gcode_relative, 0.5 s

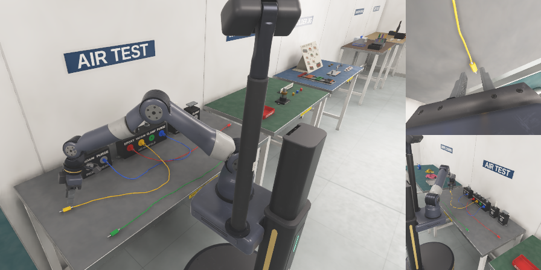R 511 481 59, 7 29 -95, -96 27 1, 32. Base. Camera -366 724 800, 56 -66 -50, -75 -66 3

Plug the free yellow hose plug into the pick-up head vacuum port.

G91 G1 X-1.4 Y1.9 Z-3.5
